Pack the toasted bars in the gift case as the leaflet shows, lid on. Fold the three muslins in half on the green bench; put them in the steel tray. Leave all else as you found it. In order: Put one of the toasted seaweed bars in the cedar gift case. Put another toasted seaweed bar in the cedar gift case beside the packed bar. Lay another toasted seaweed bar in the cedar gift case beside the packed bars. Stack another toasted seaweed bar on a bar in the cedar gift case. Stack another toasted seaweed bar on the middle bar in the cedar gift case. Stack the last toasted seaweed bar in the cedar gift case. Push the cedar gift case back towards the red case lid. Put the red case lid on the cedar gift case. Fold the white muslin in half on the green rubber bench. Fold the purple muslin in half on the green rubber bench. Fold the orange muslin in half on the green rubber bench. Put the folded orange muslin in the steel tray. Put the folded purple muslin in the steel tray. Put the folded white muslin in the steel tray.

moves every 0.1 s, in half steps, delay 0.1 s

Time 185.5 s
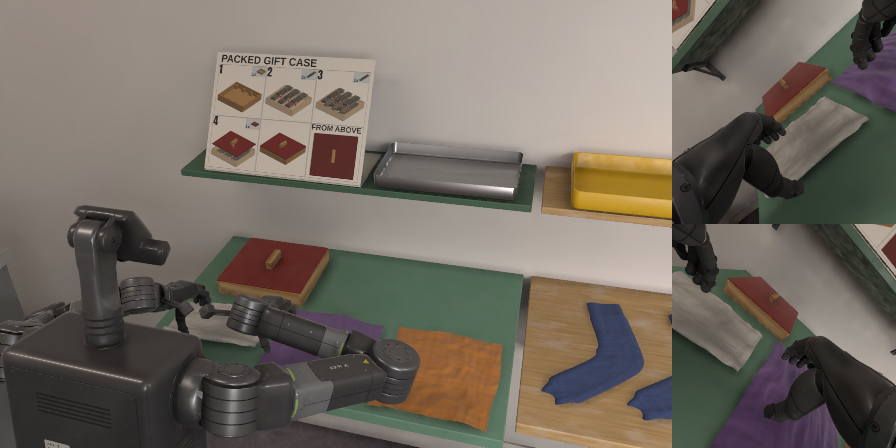C530 R460739540507597523519476595076t515501625i521591626m504592625r488592622l472593608e522717481 L412739555507597523461524411075t515499624i521408625m504408625r487408622l472406608e327732543

B500433499
B499434499
B499437499
B500443500
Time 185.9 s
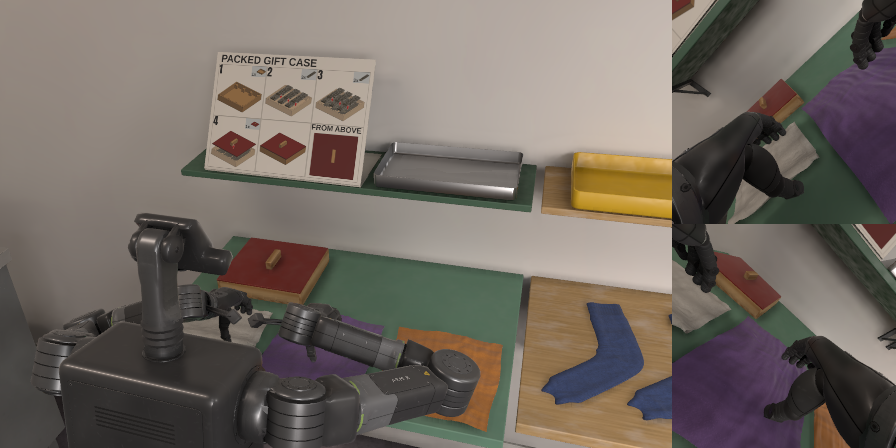C530 R486739531507597523519476595076t515501625i521591626m504592625r488592622l472593608e548717473 L439739546507597523461524411075t515499624i521408625m504408625r487408622l472406608e353732534

B500451499
B500462499
B500473500
B500485500
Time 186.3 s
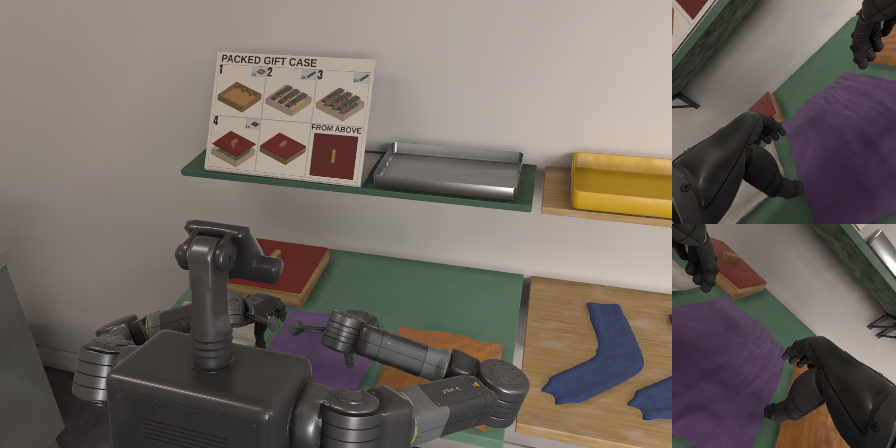C530 R505739525507597523520476595076t515501625i521591626m504592625r488592622l472593608e568717466 L457739540507597523460524411075t515499624i521408625m504408625r487408622l472406608e373732528

hold
hold
hold
hold
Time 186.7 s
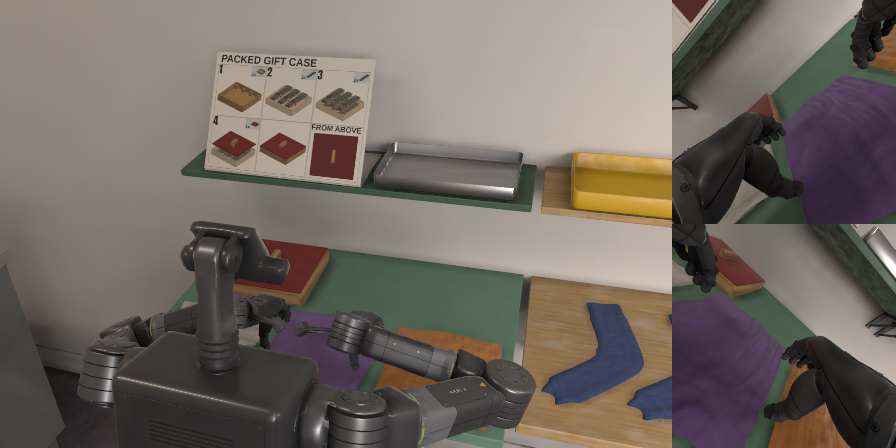C530 R506739524507597523519476595076t515501625i521591626m504592625r488592622l472593608e571717465 L459739540508597523460524411075t515499624i521408625m504408625r487408622l472406608e377732527

hold
hold
hold
hold
R500500502498500500500 L500500502498500500500
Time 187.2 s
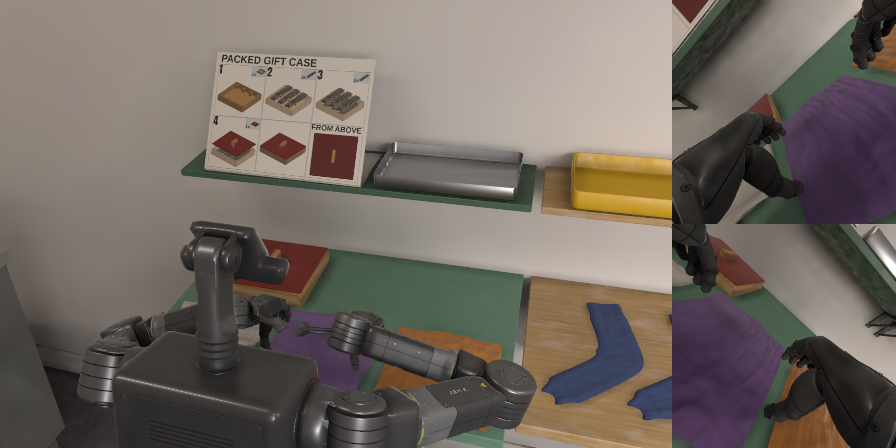C530 R507739524507597523519476595076t515501625i521591626m504592625r488592622l472593608e571717465 L459739540507597523460524411075t515499624i521408625m504408625r487408622l472406608e377732527

R499502504496500501500 L499502504496500501500
R499506510494500503500 L501506510494500503500
R500508514492502503500 L500508514492500503500
R500512516490502503500 L502512518490502503500
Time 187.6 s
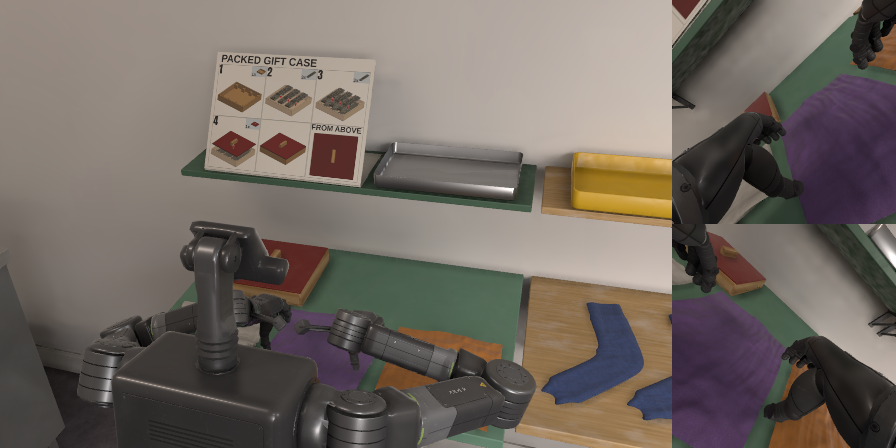C530 R507740525506598520520479596076t515501625i521591626m504592625r488592622l472593608e571717465 L459740541506598521460522411075t515499624i521408625m504408625r487408622l472406608e377732527

R500512518489502505500 L499514522488502502500
R499514520487500504500 L501514522487502504500
R501514520487500504500 L501514522487500504500
R501514520487502504500 L503514523487500504500
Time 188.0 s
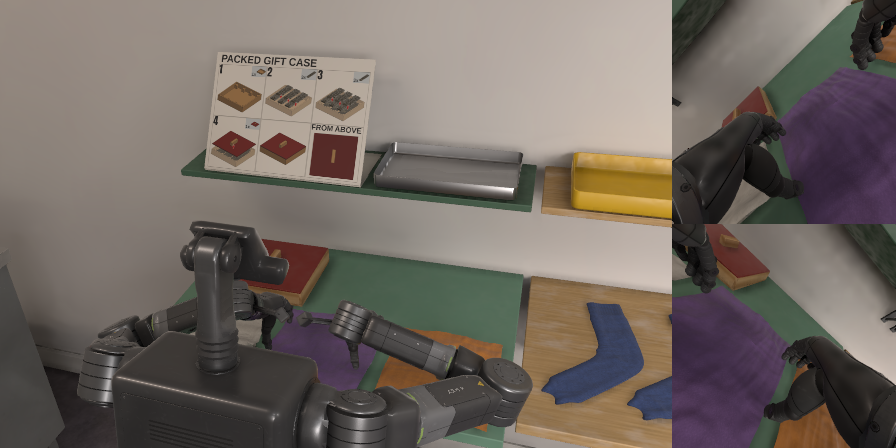C530 R507743529504599512521487597076t515501625i521591626m504592625r488592622l472593608e570718467 L459743545504599512459513410075t515499624i521408625m504408625r487408622l472406608e376732527

R501516520487502504500 L501516522488500502500
R500518516490500503500 L500518518490502503500
R500522512492500501500 L500522514492502503500
R499524506 L499524508
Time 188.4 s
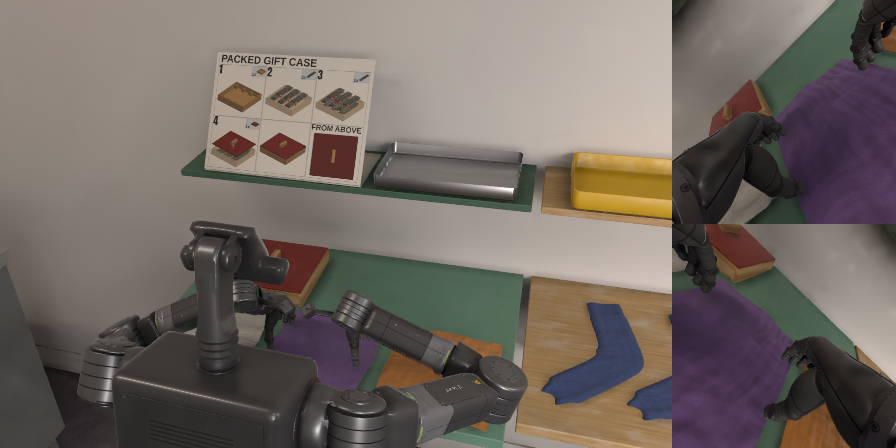C530 R507747533501600503522496597076t515501625i521591626m504592625r488592622l472593608e568718469 L460747549502600504458504409075t515499624i521408625m504408625r487408622l472406608e376732527

R500524502 L500524502
R500518498 L498520498
R500510498 L500512498
R500504498
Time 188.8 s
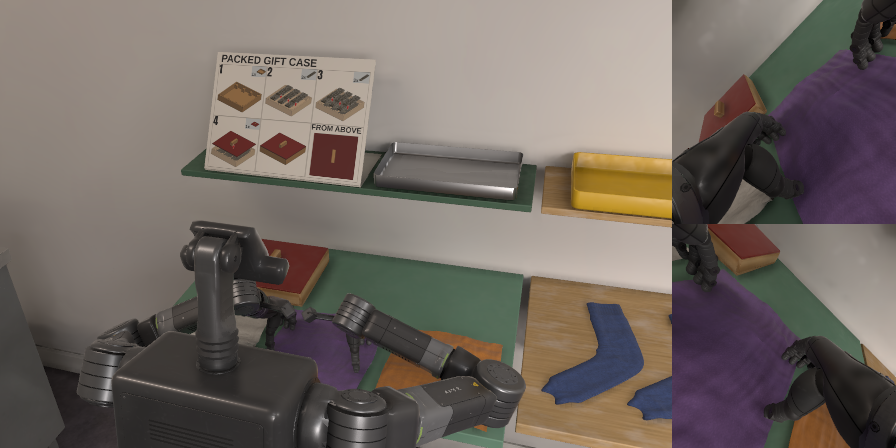C530 R507752534501600501522498598076t515501625i521591626m504592625r488592622l472593608e568721468 L460752550501600502457502410075t515499624i521408625m504408625r487408622l472406608e375734525

hold
hold
hold
R498500500 L498500498
R498506500 L498504498
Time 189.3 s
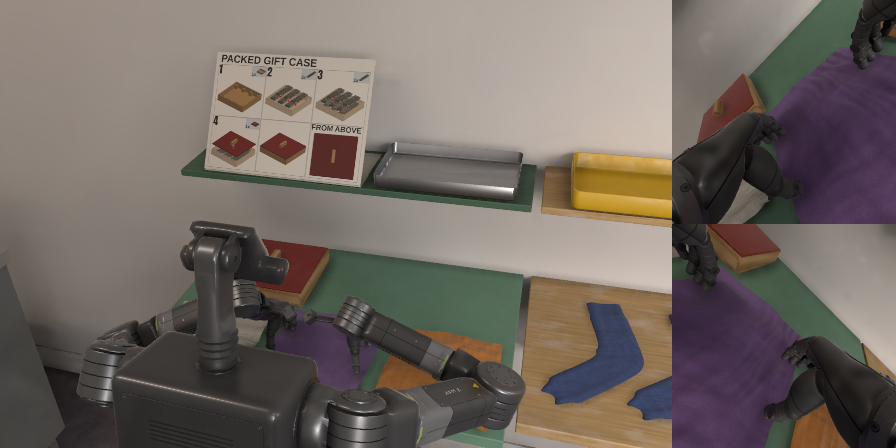C530 R507753534501600502522498597076t515501625i521591626m504592625r488592622l472593608e568721468 L460753550501600502458502409075t515499624i521408625m504408625r487408622l472406608e375734525

R498508500 L498508500
R500506498 L500508500
R500506498 L500506500
Lt500499500
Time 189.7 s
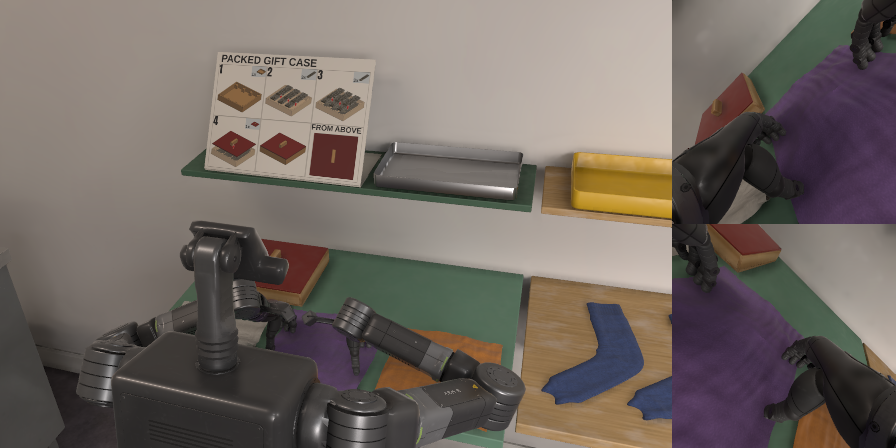C530 R507754534501600502522498598076t515501625i521591626m504592625r488592622l472593608e567722468 L460754550501600502458502409076t515499624i521408625m504408625r487408622l472406608e375735525

R500504498
Ri500501500r500499500l500499500
Rt500505500i500498500m500498500r500495500l500496501 Lt500498500
Rt500510500i500496500m500497500
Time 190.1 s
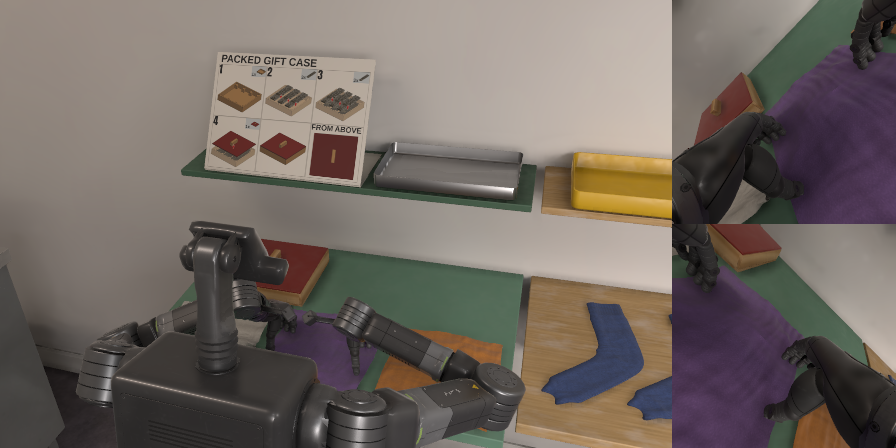C530 R507754534501600501522499597076t515501625i521592626m504592625r488592622l472592608e567722468 L460754550501600501458502409076t515500624i521408625m504409625r487408622l472406608e375735525

Rt500513500i500494500m500496500l500497501 L498502498m500499500
Rt500511500m500496500r500497500l500497501 Lt501497501
Rt500509500r500497500l500497500
Rt500507500m500497500r500496500l500497500
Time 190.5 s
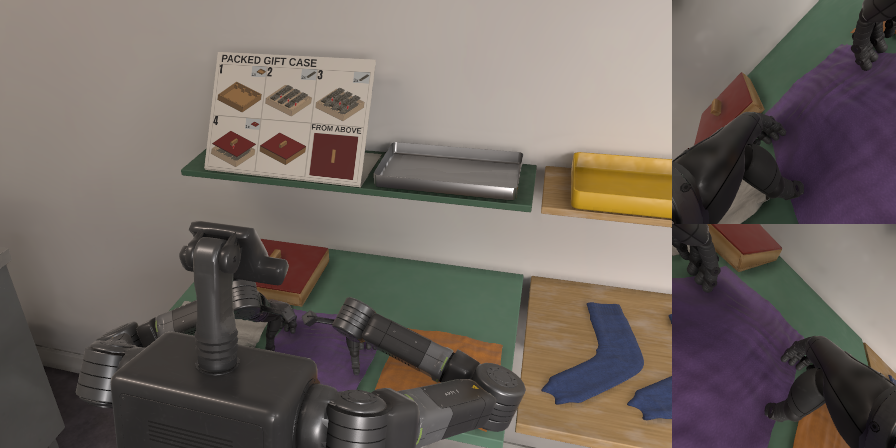C530 R507754533501600501522499598069t515504624i521586626m504589625r488587622l472588609e567722468 L460754550501600502458502409076t515499624i521408625m504408625r487408622l472406608e375735525

Rt500505500l500497500
Rt500507500m500497500r500498500 Lt500497500i500503500m500503500r500503500l500503501
R501502504t500513500i500496500m500496500 L502502502t500492500i500505500m500509500r500508500l500505502
R503502506t501520500i500493500m500494500r500499500 L503502504t500489500i500505500m500506500r500505500l500505501
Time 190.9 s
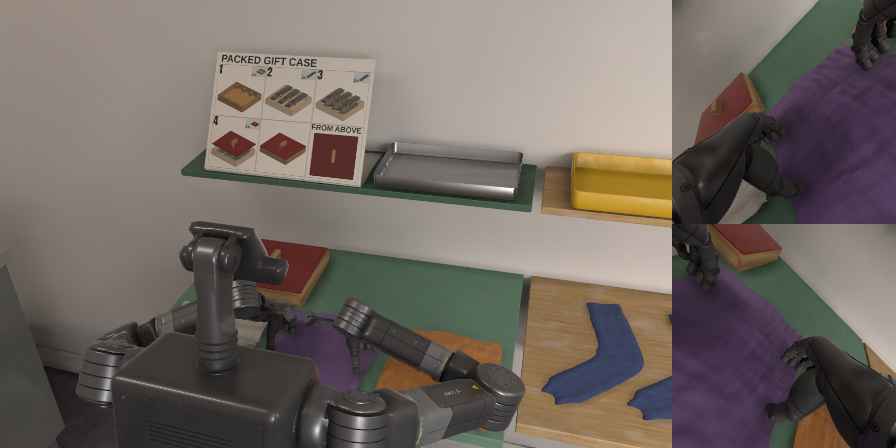C530 R507754534501600501522499598069t515503624i521585626m504588625r488583622l472585609e567722468 L460754550501600501458501409075t515499624i521410625m504409625r487409622l472409608e375735525

R503502508t501521499i500493499m500493499r500498500l500499500 L503502506t500493500i500505500m500505500r500505500l500504500
R503502508t501520498i500493499m500494499r500496500l500497500 L503502508t500501500i500505500m500505500r500504500l500503500
R503504510t501519498i500493499m500493500r500494500l500494500 L505502511t501495500i500503500m500501500r500506500l500505500
R503502510t501511499m500494500r500492500l500493500 L505502511t501486500i500505500m500502500r500505500
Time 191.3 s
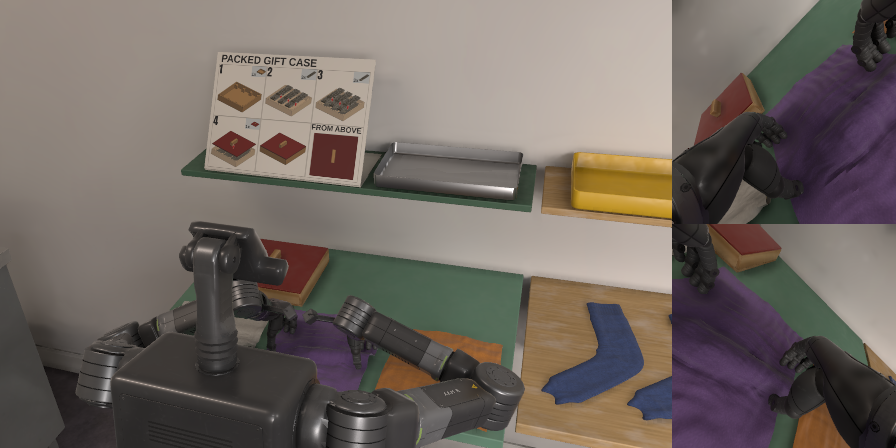C530 R507754535501600501522499598046t515518624i521577625m504581624r488580622l472582609e567722468 L460754551500600501458501409068t515500624i521416625m504417625r487416622l472414609e376735525

Rt501506500m500495500r500493500l500493500 Lt501477500i500507500m500502500
R501502504t500503500m500496500r500493500l500494500 Lt501477500i500508500m500504500r500502500l500502500
Rt500489501i500508501m500505501r500507500l500507500 Lt501479499i500508500m500505500r500504500l500504500
R500498500500500500500t500487501i500509501m500507501r500510500l500510500 L500498500500500500500t501498500i500496500m500499500r500497500l500497500
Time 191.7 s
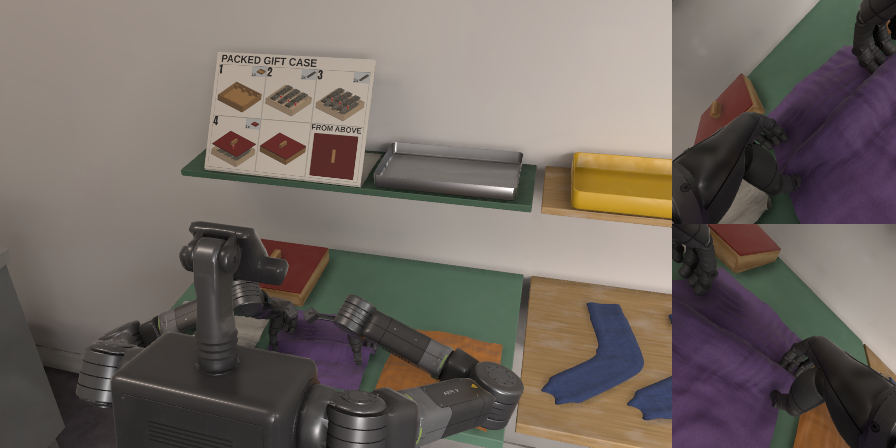C530 R508754536501600501522499598038t515521624i521573625m504574625r488572622l472574609e567722469 L461754552500600501458501409051t515488625i521424625m504420625r487420622l472419609e376735525

Rt500486500 Li500493500
Rt500487500 Lt500506500r500496500
Lt500505500
Lt500505500
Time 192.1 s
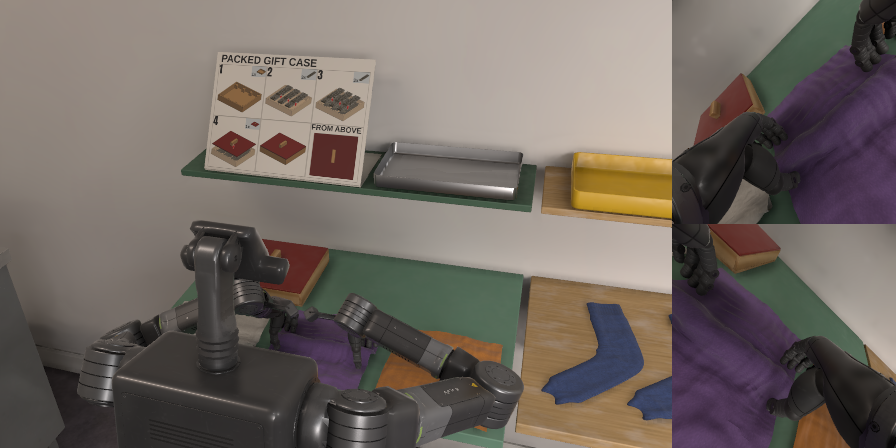C530 R508754537501600501522499598058t515508624i521582626m504581625r488582622l472584609e567722469 L461754553500600501458501409053t515487624i521418625m504419625r487418622l472416609e377735526

hold
Rt500501500 Lt501500500
Rt500504500 Lt500499500
R500502498t500505500 L500502498t500498500
R500504498t500506500 L500504498
R500506498t500506500 L498506498
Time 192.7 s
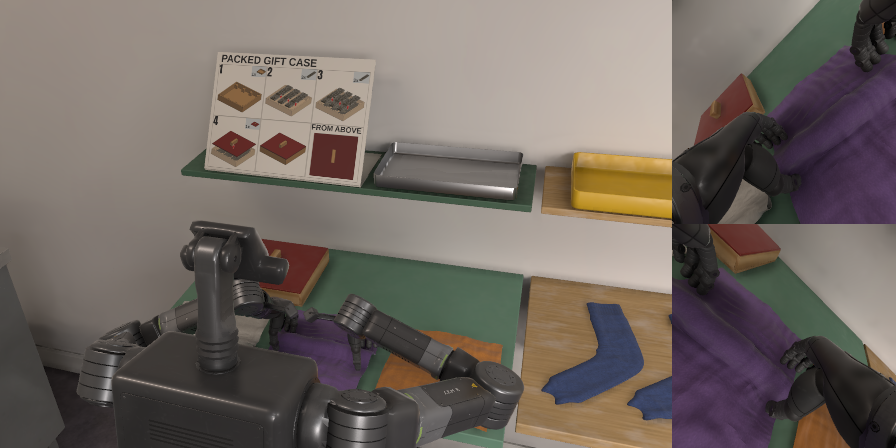C530 R508754536501600501522499598060t515507624i521582626m504582625r488582622l472584609e567722469 L461754552500600501458501409056t515490624i521418625m504419625r487418622l472416609e376735525

R500506500t500506500
Rt500507500
Rt500508500 L500506500t500499500
R500506500t500509500
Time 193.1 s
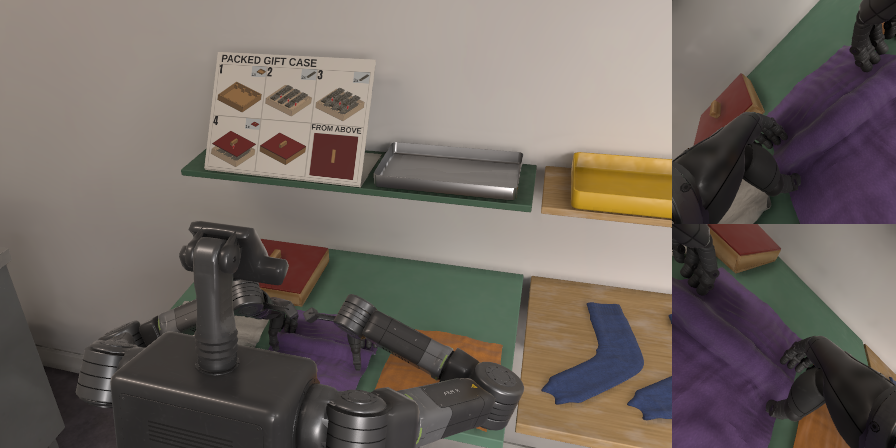C530 R508754536501600501522499598060t515508624i521582626m504582625r488582622l472584609e567722469 L461754552500600501457501409055t515489624i521418625m504419625r487418622l472416609e376735525

Lt501498500
Rt500510500
Rt500511500 L500506500t501495500i500504500m500503500r500504500l500503500
R501504504t500512499 L501504504i500505500m500505500r500505500l500509500
R501504506t500512499m501499500 L503504506i500505500r500505500l500504500
R503502508t500511499m501499500 L503504508t500499500i500505500m500505500r500505500l500504500
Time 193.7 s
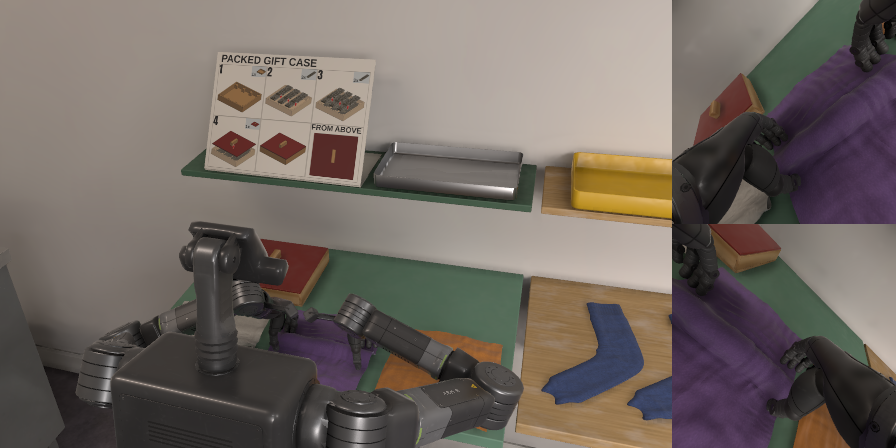C530 R508754536501600501522499598056t515511624i521582626m504582625r488582622l472584609e567722469 L461754553500600501457501410053t515489624i521421625m504422625r487422622l472421610e377735525

R501502508 L503504508i500505500m500504500r500505500l500503500
R503502508 L503502508t500496500i500501500m500499500r500505500l500504500
R501502508 L503502508500500500500t501487500i500503500m501500500l500504500
Rt501504500 Lt501480498i500505499m500502499r500502500
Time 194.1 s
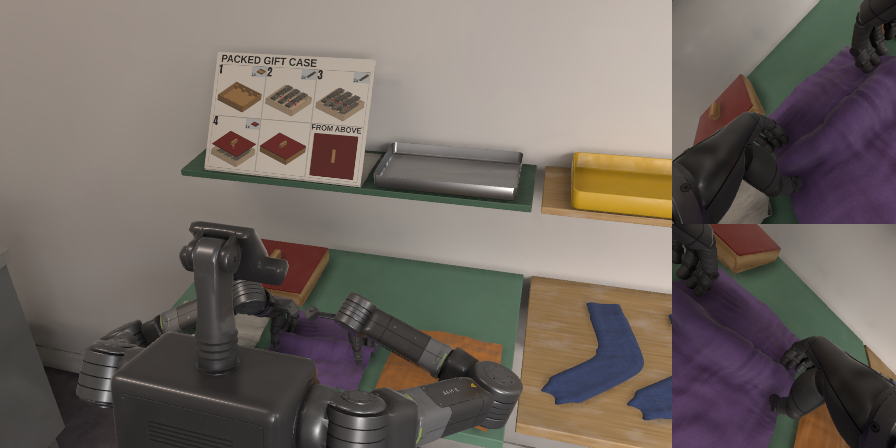C530 R508754538501600501522499598050t514516624i521581626m505580625r488582622l472584609e567722469 L462754554500600501457501410051t514492624i521426625m504425625r487427622l472425610e377735526

Rt501503500i500502500m499502500 Lt502478498i500506499m500504500
Rt501502501 Lt502480497i500507498m500505499r500503500l500503500
Rt501501501 Lt501486498i500507499m500506500r500505500l500505500
Lt500494499m500506500r500506500l500506500
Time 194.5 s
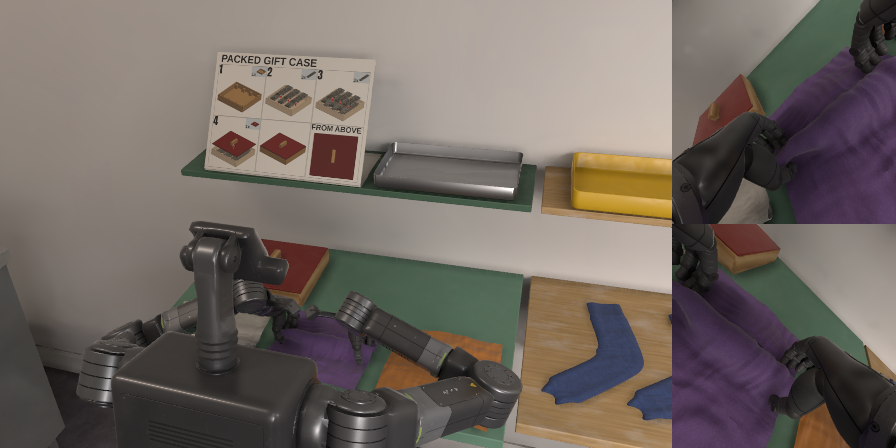C530 R508754538501600501522499598052t514515624i521582626m504582625r488582622l472584609e566722469 L462754555500600501457501410024t516470622i521434624m504428624r487430622l472428610e378734526

R500504498t502501500 Lt499501501i500502501r500506500l500505500
Rt502500500i500499500 Lt499504501m500504500r500505500l500505500
Lt499505501m500504500r500504500l500504500
Rt502499500 Lt500504501r500503500l500504500
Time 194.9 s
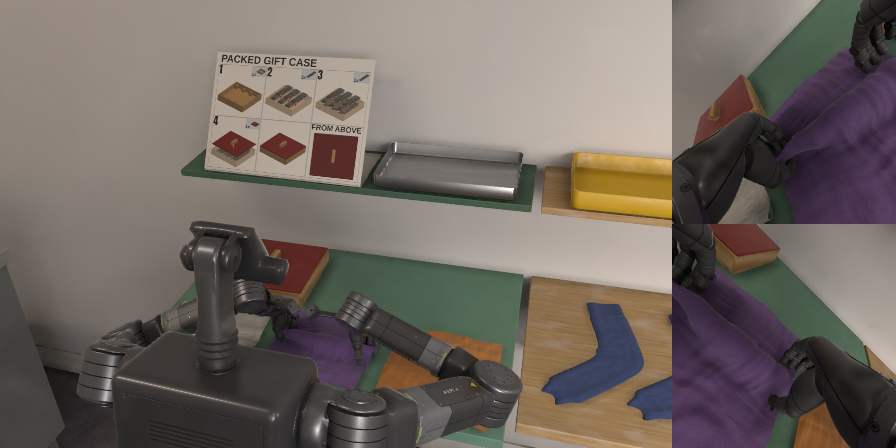C530 R508754539501600501522499598053t515515624i521582626m504582625r488582622l472584609e566721469 L462754555501600501457501410020t516469623i521437624m504432625r487437622l472435610e378734526

Lt500503501
Rt502498500 Lt500503501i500499501m500503500
Lr500501500
hold
Rt501497500 Lr500502500l501501500
Lt500499500i500501500m500503500
R498504500 L500504500t500495499i500504499m500504499
Rt501496500 Lt501490498i500506498m500505499
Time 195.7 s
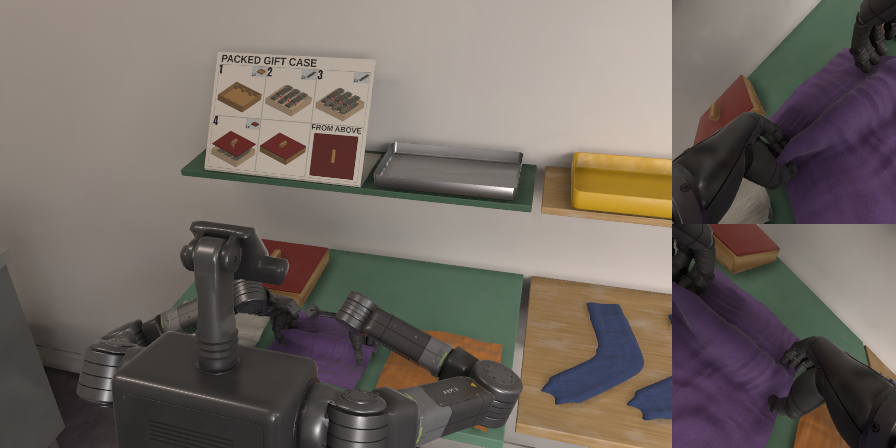C530 R508754539501600501522499598053t515514624i521582626m504582625r488582622l472584609e566722469 L462754555501600501457501410022t515472624i521436625m504435625r488441622l473438610e377734526

R500504500 L500504502t501491498i500505499r500501500l500501500
R500504502 L501502504t501493499
R500504502t502496501 L503502506t500498500i500500501r500502500l500502500
Lt500501501m500500501l500502500
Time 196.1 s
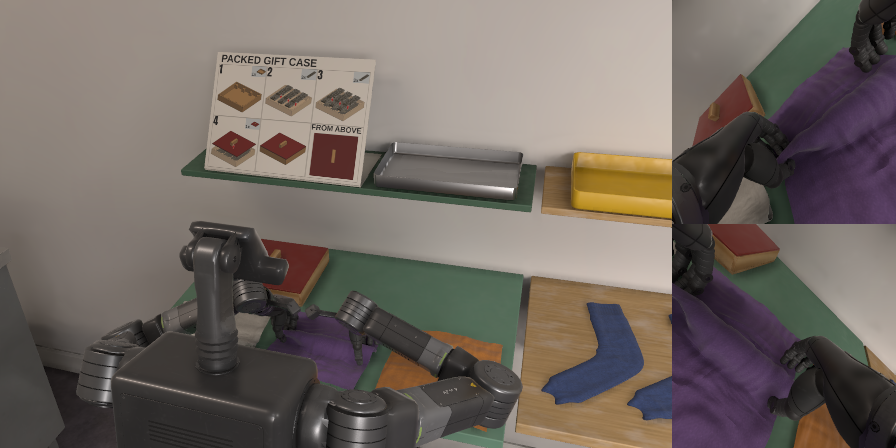C530 R508754539501600501522499598055t515512624i521582626m504582625r488582622l472584609e566722469 L462754555500600501457501410011t516467623i521442624m504440624r488442622l473439610e378734526

R498504500 Lr500502500l500502500
L500502502t500500501r500502500l500502500
L500504502502500500500t500501500
R498506498t502499500 Lm500501500r500502500l500502500
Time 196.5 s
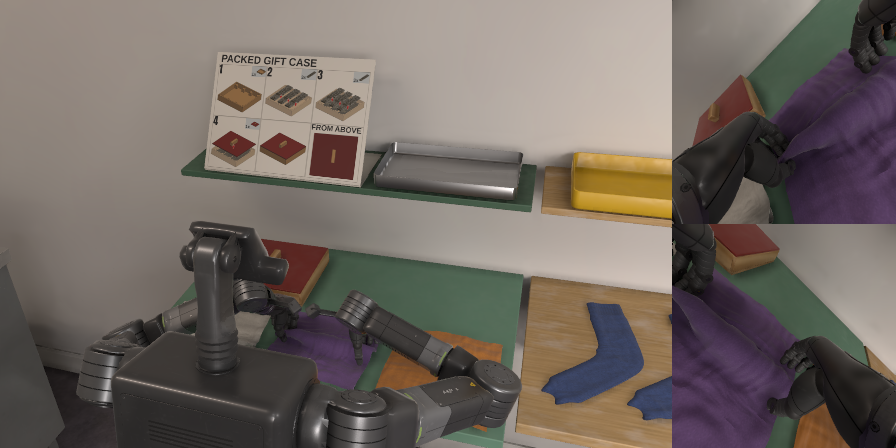C530 R508754540501600501522499598056t515511625i521582626m504582625r488582622l472584609e566721470 L463754556500600501457501410013t515468624i521442625m504440625r488444622l473442610e378734526

hold
hold
Rt502497500i500503500m500502500r500502500l500502500 Lt500498500i500501500
R498506498500500500500 L500502502t500492499i500503500m500502500
Ri500502500r500502500 L501502504t501486497i500506498m500503499
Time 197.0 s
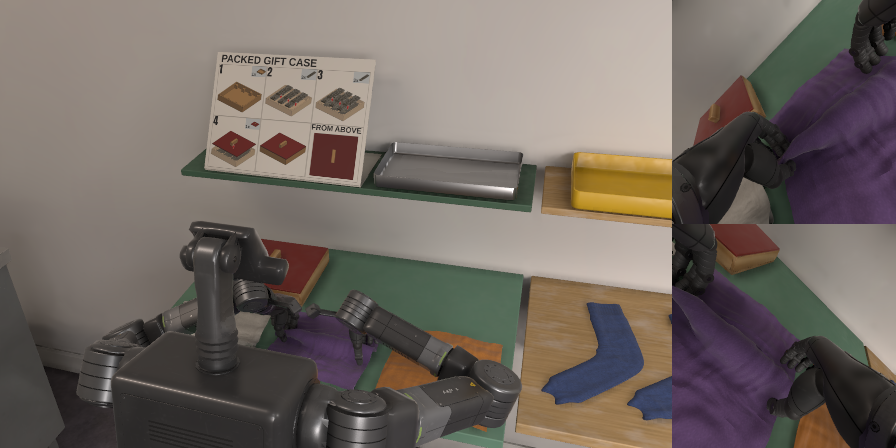C530 R508754540500600501522499598058t515510624i521583626m504583625r488583622l472586609e566721470 L463754556500600501457501410013t515470624i521442625m504441625r488446622l473444610e378734526

R498504498t502497500 L503502506500500500500t501484496i500507498m500504499
Rt502496500 L503502506t501486496i500507498m500504499r500501500l500501500
L501500504498500500500r500502500l500502500
R499502496m500502501 Lt501491497i499507498m500503500
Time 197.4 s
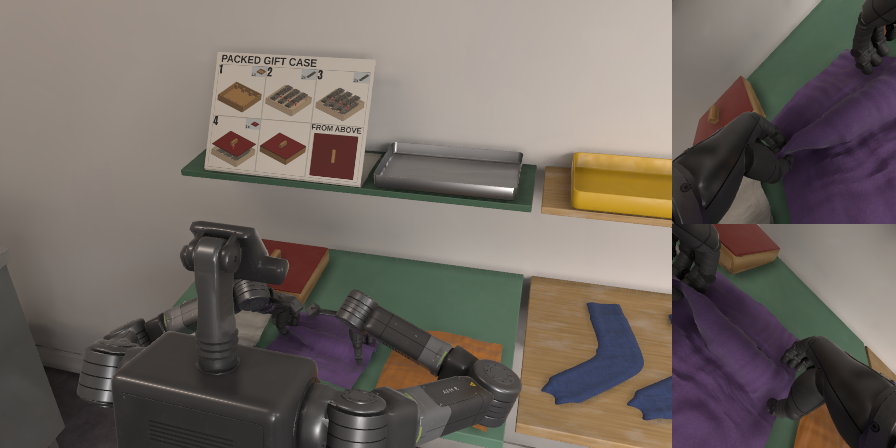C530 R508754540500600501522499598059t515510624i521584626m504583625r488585622l472587609e566721470 L464754557500600501457501410000t516460622i521445624m504445624r488446622l472444610e379734526

Lt501490497r500502500l500502500
Li499507498r500502500l500502500
Rm501501500 Lt501489496i500508497m500503499r500502500l500502500
Lr500502500l500502500
Li500509497m500503499
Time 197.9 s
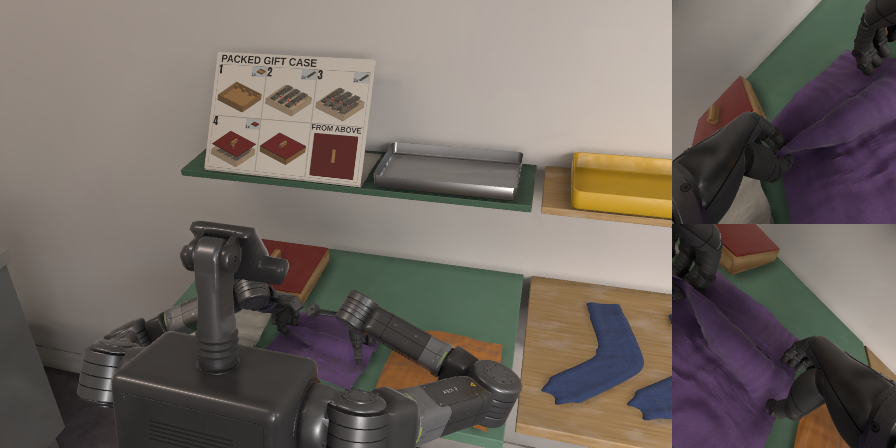C530 R508754540500600501522499598061t516508624i521584626m504584625r488585622l472587609e566721470 L464754558500600500457501410000t516460622i521446625m504447624r488449622l472447610e379734527

Rt500499500
R498502500t499506500i500494500m500494500r500494500l501494500
Rt499512500i500488500m499488500r500488500l501489500 L498502498t501489496r500501500l500501500
R500504502i500488500r500488500l500489500 Lm500503499
R502504502t500512500i500495500m500489500r500495500l500496500 Lt501488496
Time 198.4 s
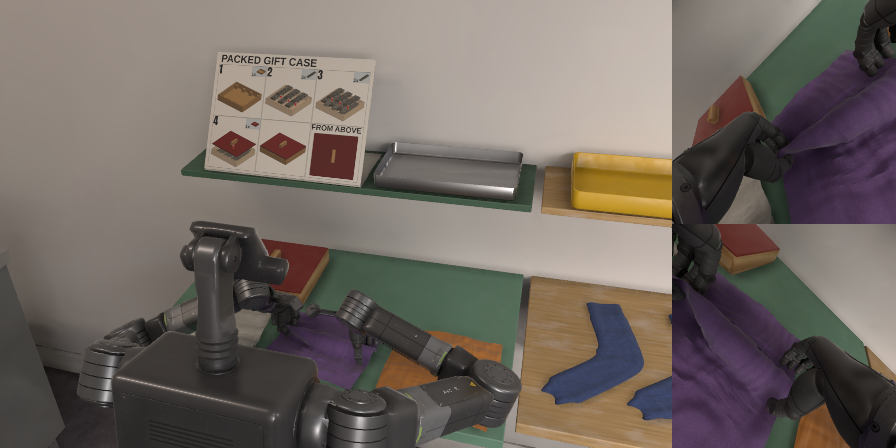C530 R508754540500600501522499598050t515512625i521576626m504578625r488577622l473578609e566721470 L464754558500600500457501410000t516460623i522446625m504448624r487451622l472449610e379734527

R501504504t500499500i500495500m500495500r500496500l500496500
R501504506t500505499m500499499r500494500l500494500 Li498509497
R501502504t501512498i500493499m500498499l500493500 Lr500501500
Rt501521497i500491498m500497499r500495500 Li499510497l500501500
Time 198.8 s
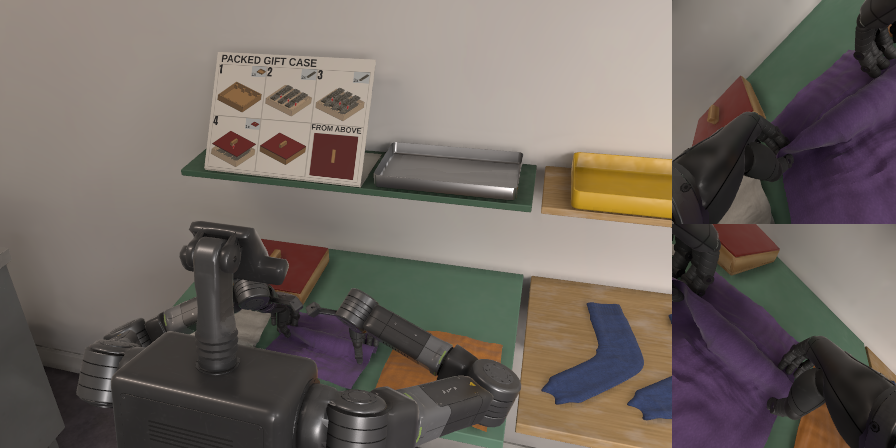C530 R508754541500600501522499598043t515512624i521570626m504571625r488569622l472572609e566721470 L464754557501600500457501410000t516459623i521446625m504448624r488451622l472449610e379734527

Rt501519497i500490497m500495499r500496500l500496500 Lm501503499
Rt501514498i500491498m500494499r500495500l500495500 Lt501487495
R498500498i500493499m500494500r500495500l500495500 Lm500503499
Rt500502500r500495500l500495500 Lr500501500
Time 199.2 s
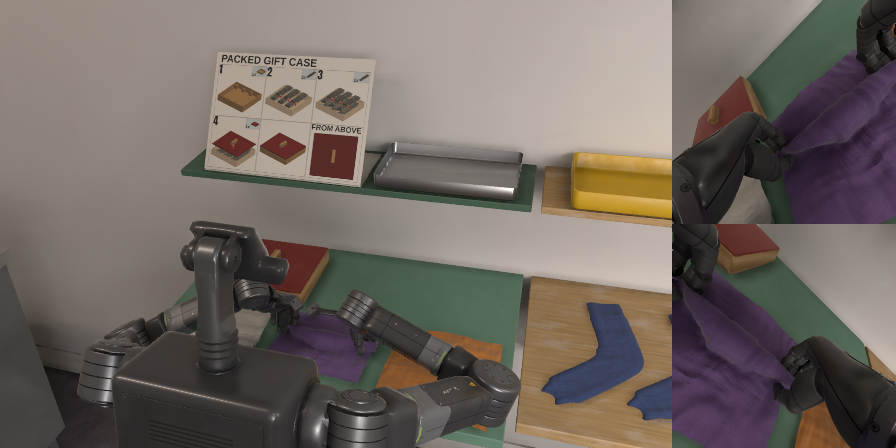C530 R509754541500600501522499598014t516533622i521559623m504566624r488564622l472566610e566722470 L464754558501600500457501410000t516460623i522447625m504448624r488452622l472450610e379734527

Rt499498501i500498501m500496501r500495500l500495500
Rt499495501i500501501r500496500l500495500 Li498510496
Rt499495502i500501501r500496500 Lm501503499l501501500
Rm500497500r500497500l500497500
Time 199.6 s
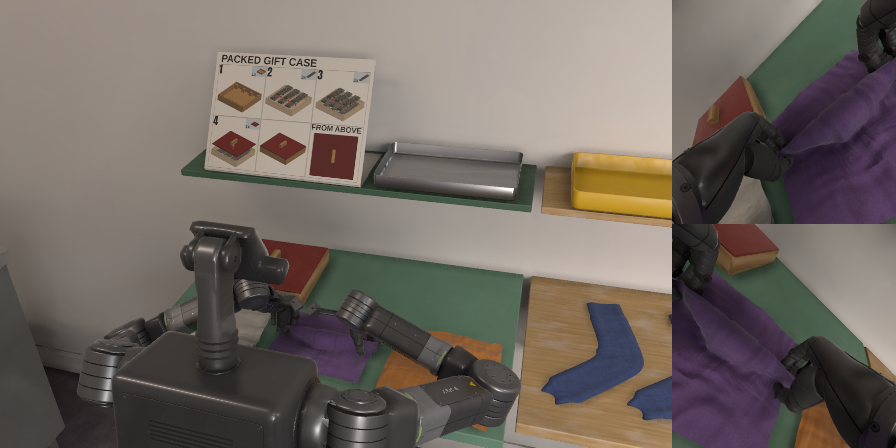C530 R509754541501600501522499598014t516532622i521558624m504563625r488558622l472560610e566722470 L464754558501600501457501410000t516460623i521447625m504449624r487453622l472450610e379734527

Rt500497501i500500501
Rm500497500r500498500l500498500
Rm500497500r500498500
Ri500499500l501498500
hold
Rm500497499
Rt500504500i500497500m500495499
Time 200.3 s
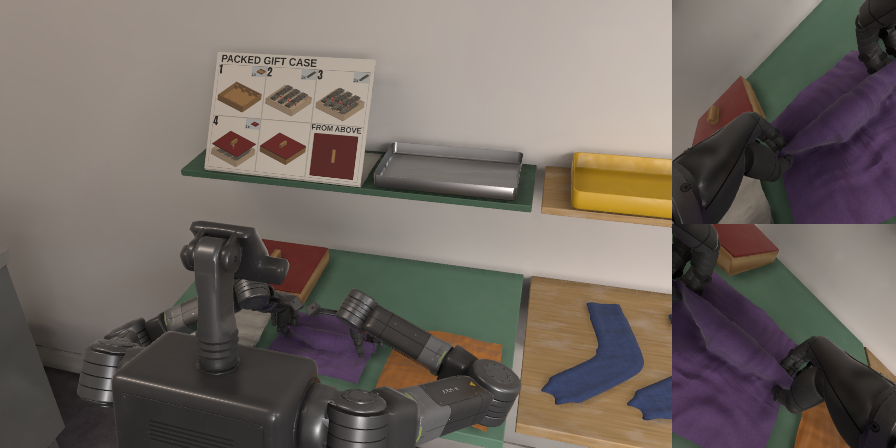C530 R509754541501600501522498598017t515528624i521557625m504563626r488554622l473556610e566721470 L464754558501600500457501410000t515460623i520446625m504449625r487453622l473451610e379734527

R500502498500500500500t501510498i500495498m500494498r500499500
R500502500502500500500t501516496i499492497m501493498
R500504502t501516495i499492497m501494498r500498500l500498500
R499502504502500498500t501510497
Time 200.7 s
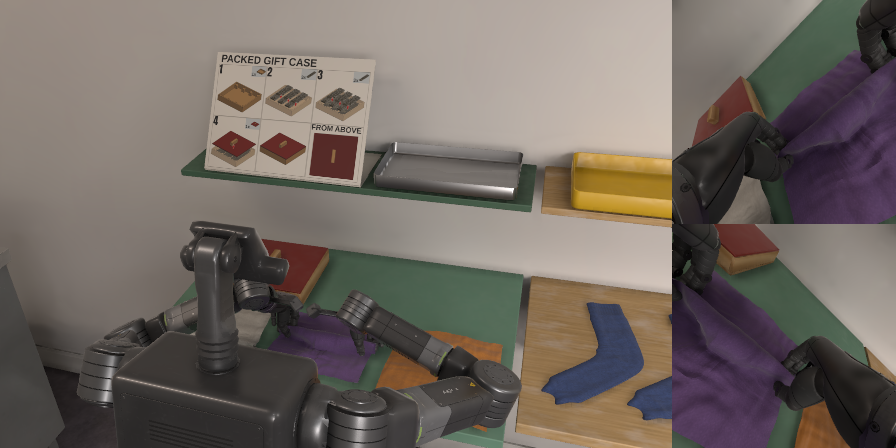C530 R509754541501600502522498598002t516537622i521552623m504556624r488553622l473555610e566722470 L464754557501600501457501410000t515460623i520446625m504449625r487453622l473451610e379734527

R499500504502500498500r500498500
Rt501509497i500494498m500498500r500498500l500498500
R500502502t501510497
Ri500493498m500498500r500498500
Rt501511497m500497500l500499500
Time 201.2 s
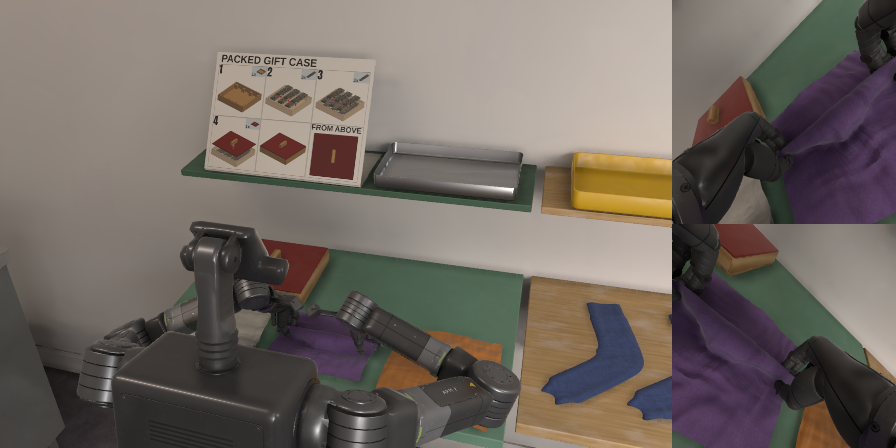C530 R509754541501600503522497598000t516537622i521551624m505553624r488550622l473552610e566722470 L464754557501600501457501410000t515460623i520446625m504449625r487453622l473451610e379734527

Rr500498500l500498500
R500502500t501512496i499492497m500497499
Rt501513496m500497499r500498500
Rl500499500
Ri500492497
Rm500497499l500499500
Ri500491497
R500500500502500500500 L496500499
R500494502t501514495i499491497m500496498 L496494499502498500500
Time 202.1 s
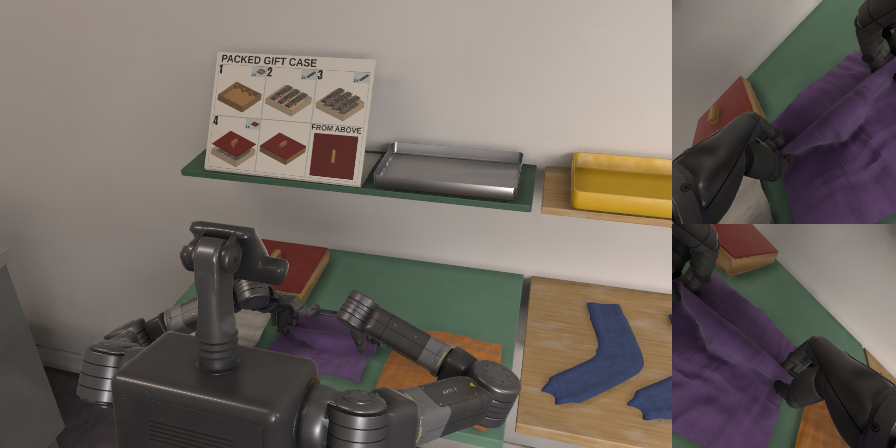C530 R509754541501600503522497598000t516537623i521551625m504552625r488547622l472549610e566722470 L464754557501600501457501410000t515460623i520446625m504449625r487453622l473451610e379734527

R501486504502500498500i499491497 L496486501504498501500
R501478504504500499500 L498478502506498499500
R501470504504500499500 L500470502506498499500
R503468504504500499500t501515495 L500468502506498499500
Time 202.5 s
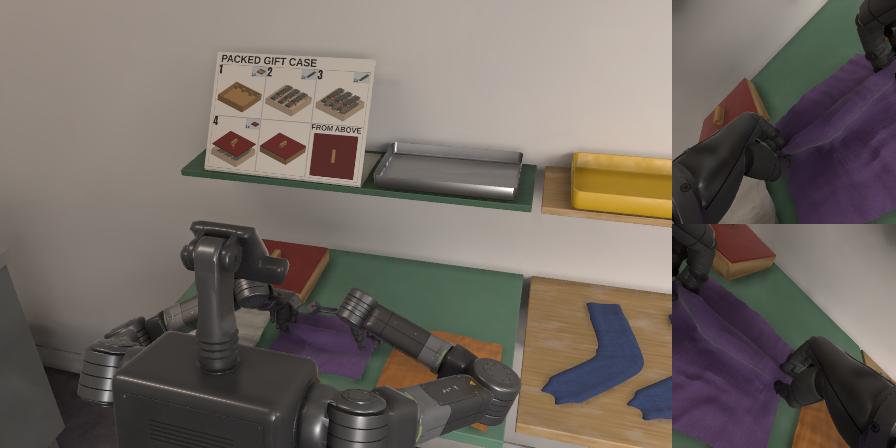C530 R509751542501600505522495598000t515537623i521550625m504551624r488547622l472549610e566721470 L463751558501600503458503409000t515460623i520446625m504449625r487453622l473451610e379733527

R505466509504500499500i499490496m500497499 L499466504506500499500
R505468509506500499500 L501468506506500499500
R503468510506498499500m500496499 L501470510506498499500
R505470511506498497500 L503470510506498497500
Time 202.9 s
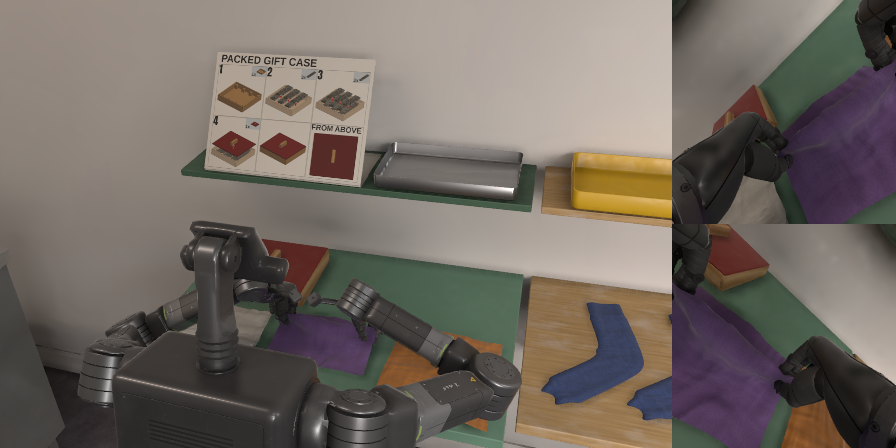C530 R510745544502600508522492597000t515538623i521551626m504551624r488547622l472549610e566719471 L464745560502600507459507409000t515460623i520446625m504449625r487453622l473451610e380731528

R504472513506498497500 L502470512506498497500
R504472513506500499500t501515495i499489496 L502470512506500499500
R504472515506500499500 L502472512506500499500
R506470515506500499500 L502472512506500499500
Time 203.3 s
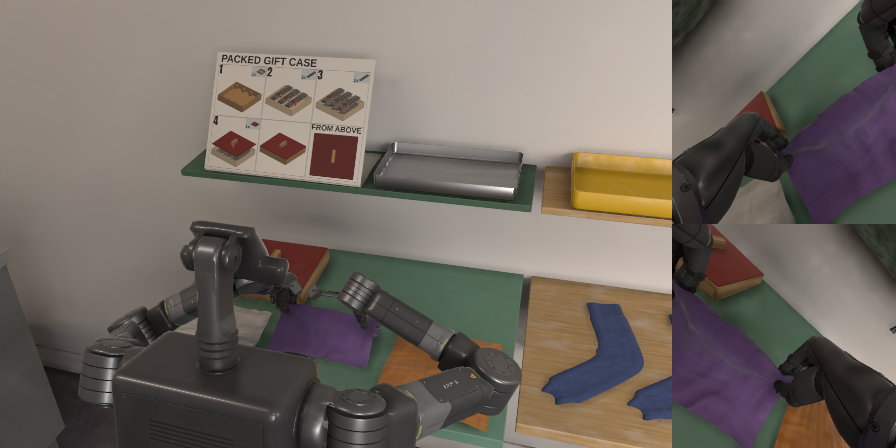C530 R511740547504599512521487597000t515538624i521551626m504550625r488547622l472549610e566717472 L464739562503599511460512409000t515460623i520446625m504449625r487453622l473451610e381729530

R506472515506498497500t501516494m501496498 L502474514506498497500
R506474515i499489495 L502474516506498499500
R506476515504500497500 L502476516506498499500
R508476517506500499500e501484504 L504476519506500499500
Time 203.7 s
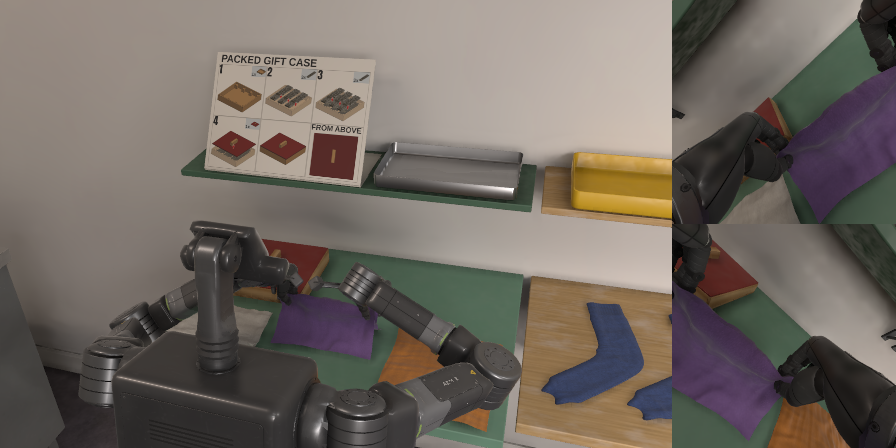C530 R512735551505599516520484597000t515538624i522550626m505550625r488547622l472549610e566714474 L465734566504599516461516409000t515460623i520446625m504449625r487453622l473451610e383727531

R508478519506500499500i498489496 L504478519506500497500
R509480521506500499500 L505480521
R509482523506500497500 L505482523506500499500
R509482523506500497500m500495498 L505482525506500499500
